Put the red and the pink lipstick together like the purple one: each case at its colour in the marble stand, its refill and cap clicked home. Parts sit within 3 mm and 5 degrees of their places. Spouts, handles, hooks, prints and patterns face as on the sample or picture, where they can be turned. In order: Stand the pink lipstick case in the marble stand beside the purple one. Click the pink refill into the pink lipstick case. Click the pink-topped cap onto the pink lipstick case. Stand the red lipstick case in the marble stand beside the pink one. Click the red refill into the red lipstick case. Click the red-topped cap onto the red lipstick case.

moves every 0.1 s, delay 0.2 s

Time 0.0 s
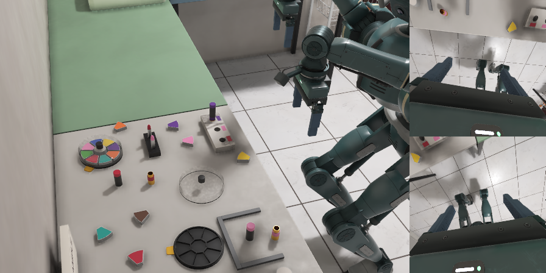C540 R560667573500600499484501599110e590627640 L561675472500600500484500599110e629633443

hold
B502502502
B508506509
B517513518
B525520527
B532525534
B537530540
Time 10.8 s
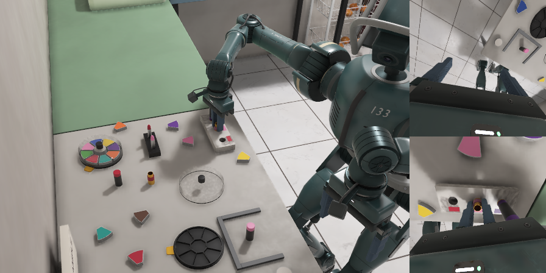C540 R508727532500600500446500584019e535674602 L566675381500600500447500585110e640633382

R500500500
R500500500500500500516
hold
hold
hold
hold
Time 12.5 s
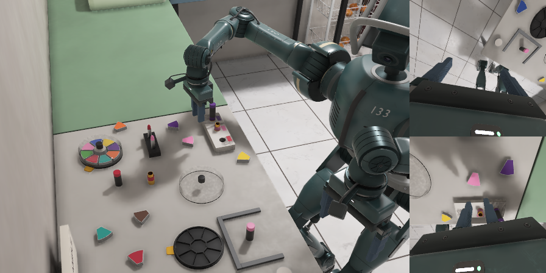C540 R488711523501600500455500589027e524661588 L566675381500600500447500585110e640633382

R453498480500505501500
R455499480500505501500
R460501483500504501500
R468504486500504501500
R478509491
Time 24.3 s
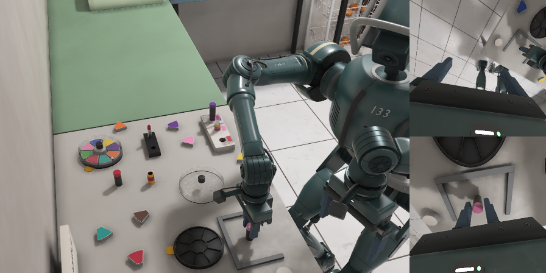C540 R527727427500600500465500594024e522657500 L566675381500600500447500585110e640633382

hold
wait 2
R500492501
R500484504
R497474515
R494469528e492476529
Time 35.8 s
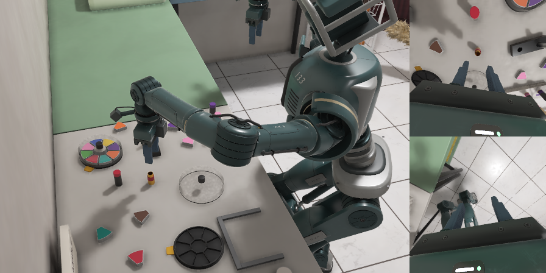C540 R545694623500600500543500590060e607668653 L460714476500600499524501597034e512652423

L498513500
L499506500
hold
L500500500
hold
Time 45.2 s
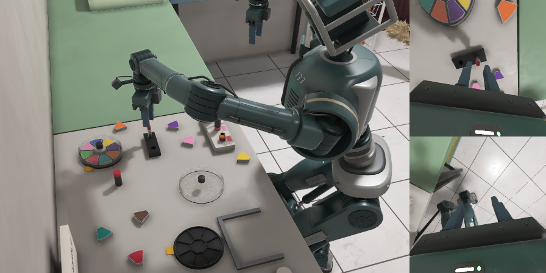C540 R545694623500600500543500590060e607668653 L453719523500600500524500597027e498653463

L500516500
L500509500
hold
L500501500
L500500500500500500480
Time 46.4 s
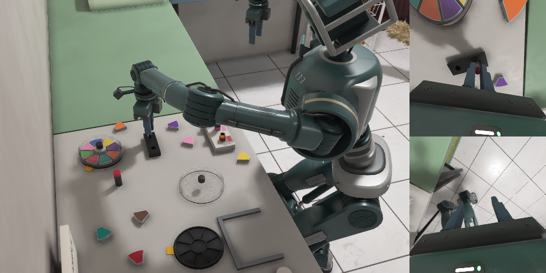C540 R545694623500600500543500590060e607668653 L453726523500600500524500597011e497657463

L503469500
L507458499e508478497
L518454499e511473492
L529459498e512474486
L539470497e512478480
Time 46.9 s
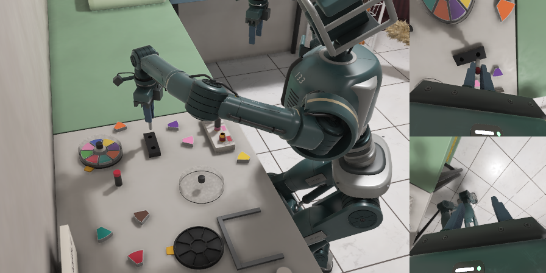C540 R545694623500600500543500590060e607668653 L457709523499600500524500597011e500648461

L547481496e513481478
L551492496e512485478
L553499496e511488480
L552504496e510490483
L552507497e509492487
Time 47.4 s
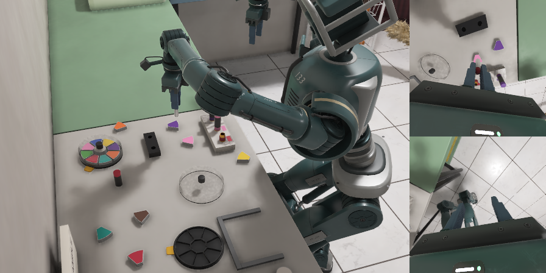C540 R545694623500600500543500590060e607668653 L481700521499600500524500597011e506638450

L552510497e508493490
L549513497e506494493
L541516497e503496497
L531518498e501499501
L518519499
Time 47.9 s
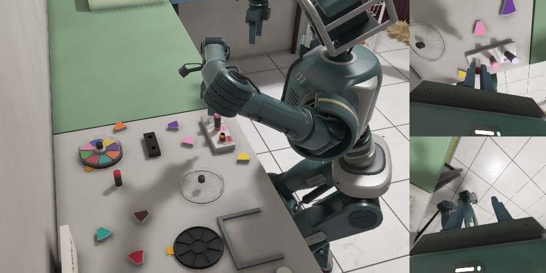C540 R545694623500600500543500590060e607668653 L506704519500600500524500597011e510635445

L508519500
L502513500
L500507500
hold
L500501500
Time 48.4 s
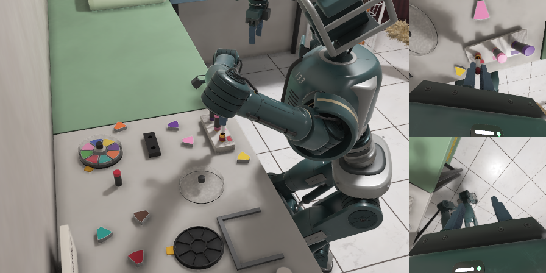C540 R545694623500600500543500590060e607668653 L513713518500600500524500597011e509636446

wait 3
L499502501
L499504501
L499506501
L499507500
L500511500
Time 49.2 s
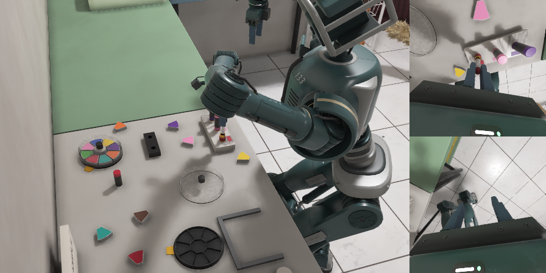C540 R545694623500600500543500590060e607668653 L512714519500600500524500597011e508637447

L500514500
L500514500
L500513500
L500512499e498501503
L500513499
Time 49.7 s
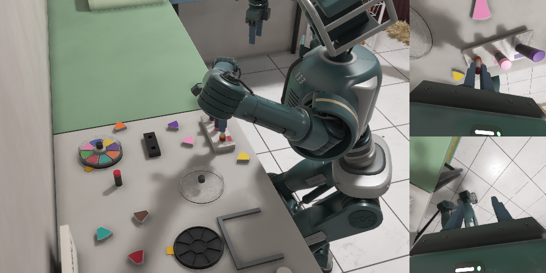C540 R545694623500600500543500590060e607668653 L512721519500600500524500597011e506639449

L500514499
L500518498
L500519498
hold
hold
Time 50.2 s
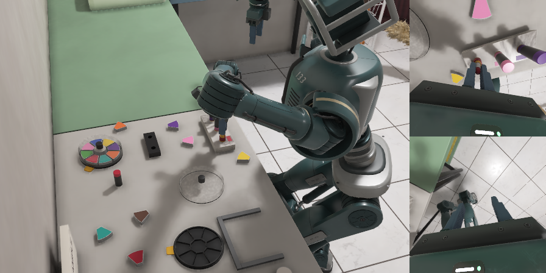C540 R545694623500600500543500590060e607668653 L512722519499600501524500597012e506639449

hold
L500508499
L500501500499500499515
L500500500
hold
L500498500
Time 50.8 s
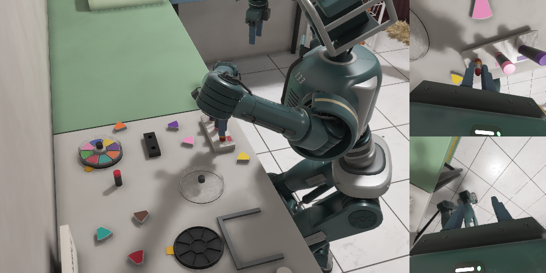C540 R545694623500600500543500590060e607668653 L512723519500600500524500597025e506639449

hold
hold
L500500500
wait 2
L500493500500500500509
L500484500
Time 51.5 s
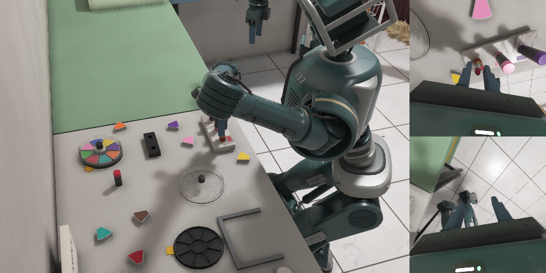C540 R545694623500600500543500590060e607668653 L512722518500600500524500597026e506639449

L497472498500499500500
L492466495500498500500e512488487
L479470487500497500500
L466479480
L458489474500498500500
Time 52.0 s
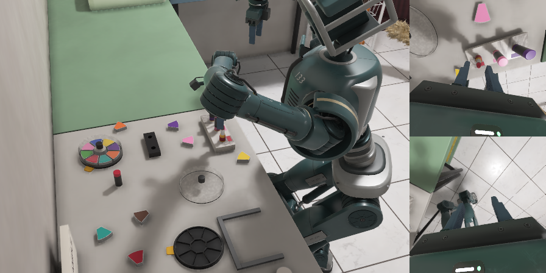C540 R545694623500600500543500590060e607668653 L510710517500600500522500598035e510635443

L455496473500497500500
L454501473500497500500e501511484
L454503473500498500500
L454505473500498500500
L455507473499498500500
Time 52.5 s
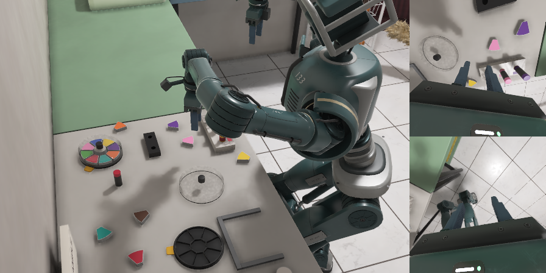C540 R545694623500600500543500590060e607668653 L487706504500600501518499598035e511642432

L455508474499497501500
L455508474500497501500e495509500
L455508474
L455509474500498500500
L455510475500497500500
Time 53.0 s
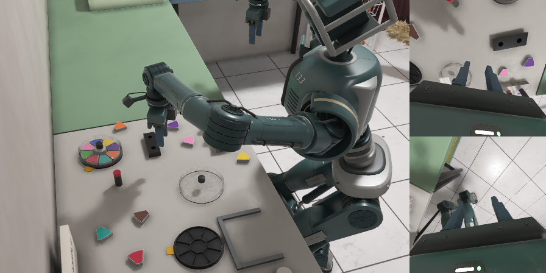C540 R545694623500600500543500590060e607668653 L462710490500600500513500599035e508648431

L457511476500497501500
L463511479500498501500
L469511483500498501500
L478512489
L487513493
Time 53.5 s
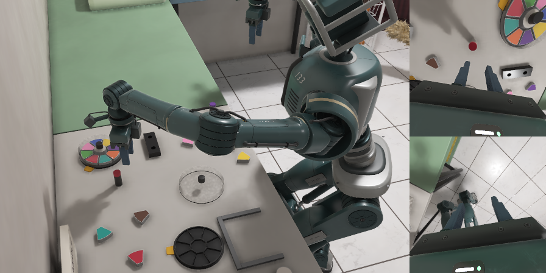C540 R545694623500600500543500590060e607668653 L440716477501600501509499600035e503655437

L494510497
L498505499
L499502500
L500501500
hold
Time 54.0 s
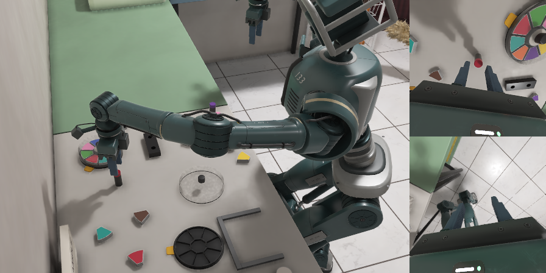C540 R545694623500600500543500590060e607668653 L435720474500600500508500600035e501658438

hold
L500506501
L499512501
L499518501
L500519500500500500493e498504502
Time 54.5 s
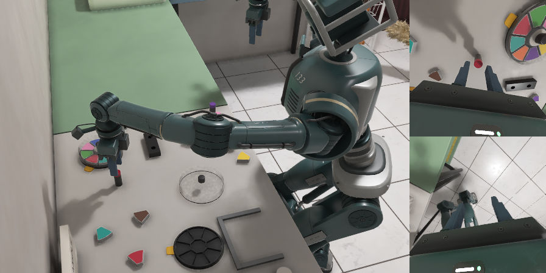C540 R545694623500600500543500590060e607668653 L435722474500600500508500600035e501659438

L500515500e498503502
L500507500
L500503501
hold
hold
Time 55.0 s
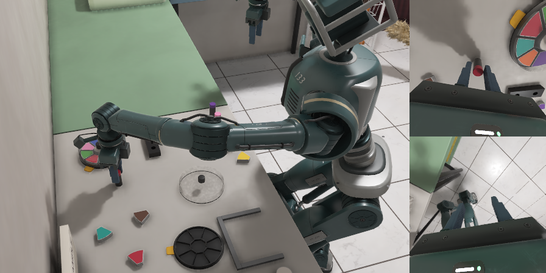C540 R545694623500600500543500590060e607668653 L435729474500600500508500600028e500661439

L500500500500500500483
hold
hold
hold
hold
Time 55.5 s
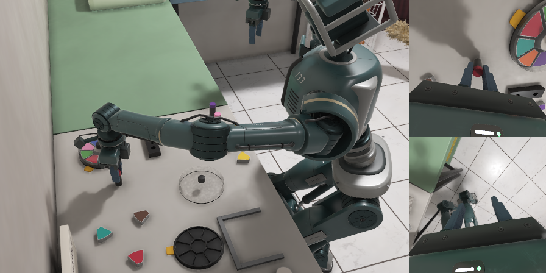C540 R545694623500600500543500590060e607668653 L435730475500600500508500600020e500661439

hold
L500493500
L502484500
L509472505
L518464510
L528463516
L535468520
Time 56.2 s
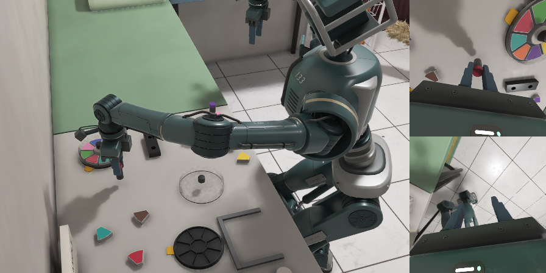C540 R545694623500600500543500590060e607668653 L439719477499600500508500600020e502656437

L539475523
L542479524e512481493
L543482525
L544484525
L544487525
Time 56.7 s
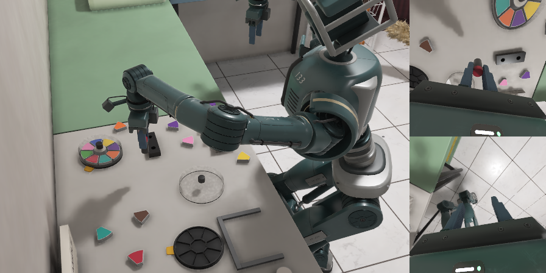C540 R545694623500600500543500590060e607668653 L459705489499600500508500600020e509646432

L544489526499500499500
L545490527e506485506
L545491526e506484508
L545493526e505485509
L545495527e503486512
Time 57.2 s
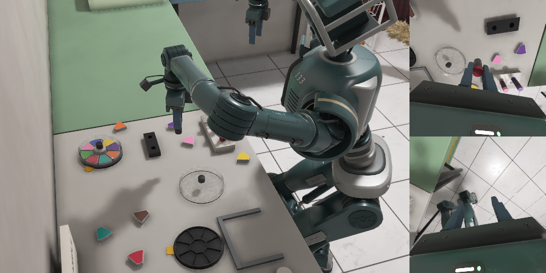C540 R545694623500600500543500590060e607668653 L483699502500600499508501600020e512639433

L545499527e501487515
L544503526e501487518
L540513523
L533522519
L520529512
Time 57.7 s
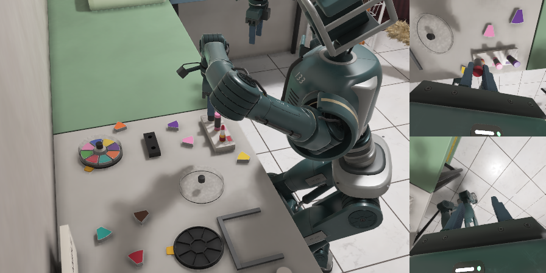C540 R545694623500600500543500590060e607668653 L507700515500600499508501600020e513632442

L508531505501500500500
L501528502
L500522501e495505505
L500513500e498501504
L499506500
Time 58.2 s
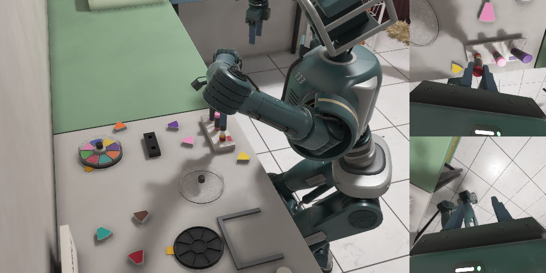C540 R545694623500600500543500590060e607668653 L512715519500600500508500600020e509635448

hold
L500501500
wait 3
L500501499
L500502499
L500503499
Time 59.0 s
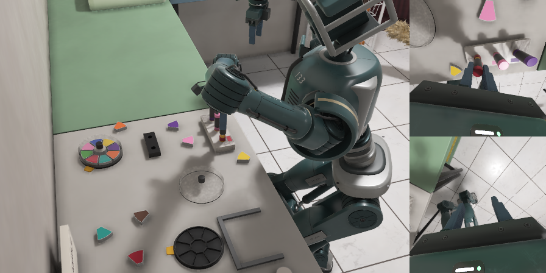C540 R545694623500600500543500590060e607668653 L512716519500600500508500600020e509635448

L499504500
L499506500
L500506501
L501505500
L500502500
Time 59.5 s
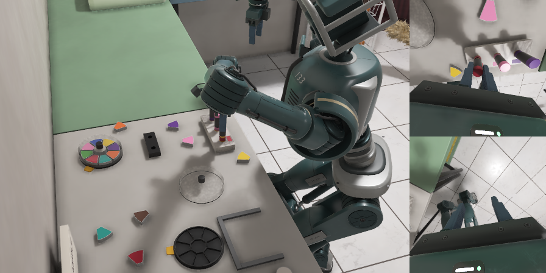C540 R545694623500600500543500590060e607668653 L512719518500600500508500600020e508636449

hold
hold
hold
L500505499
L501511499
L501514498
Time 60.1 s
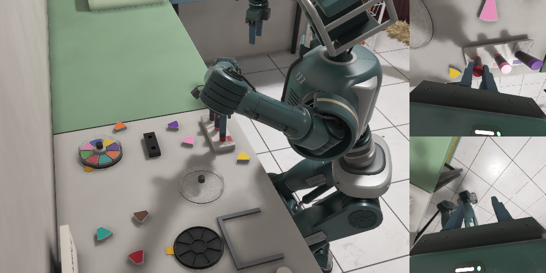C540 R545694623500600500543500590060e607668653 L512720519500600500508500600020e508636449

L501518498
hold
L501519498
hold
L501518498
L501516498
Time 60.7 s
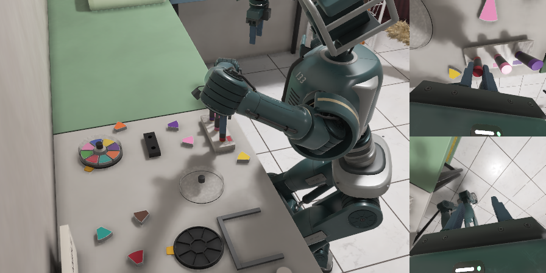C540 R545694623500600500543500590060e607668653 L512720519499600501508499600020e507636449

L501509499
L501502500499501499515
L501500500
L500500500500500499500
L500500500
hold
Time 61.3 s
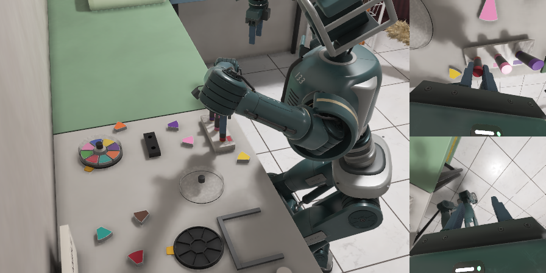C540 R545694623500600500543500590060e607668653 L512720519499600500508500600020e507637449

hold
hold
hold
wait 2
L500492500500500500525e504494499
L501482500
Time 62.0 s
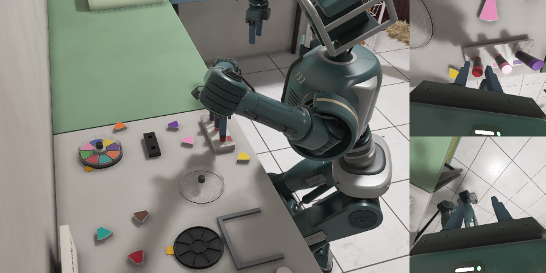C540 R545694623500600500543500590060e607668653 L512720519500600500508500600035e507637449

L504468499
L509460497
L512460497e515485490
L512467497e514486493
L510476498
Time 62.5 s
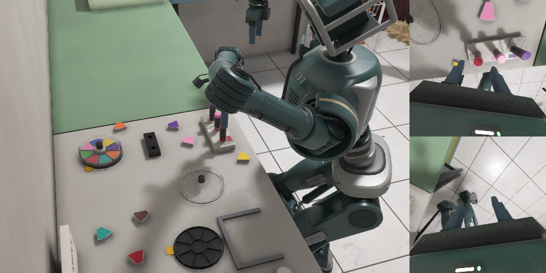C540 R545694623500600500543500590060e607668653 L515706518500600500508500600060e513630445

L507484498
L503492499
hold
hold
hold
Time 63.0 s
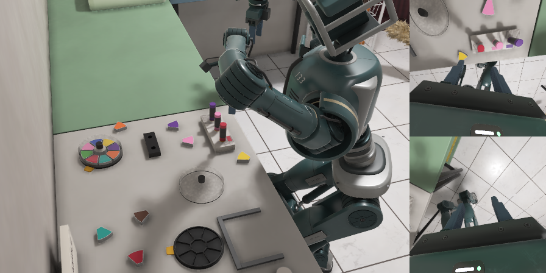C540 R545694623500600500543500590060e607668653 L518696517500600500508500600060e516628443

hold
hold
hold
hold
hold
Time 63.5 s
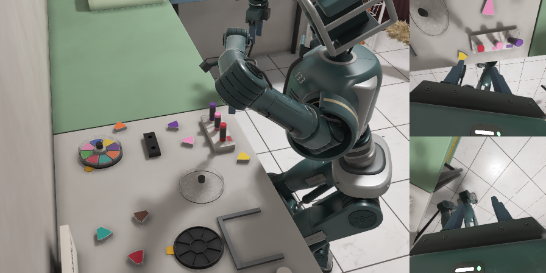C540 R545694623500600500543500590060e607668653 L518696517500600500508500600060e516628443

hold
hold
hold
hold
hold
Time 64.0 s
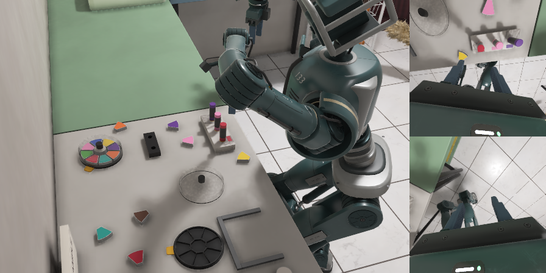C540 R545694623500600500543500590060e607668653 L518696517500600500508500600060e516628443

done
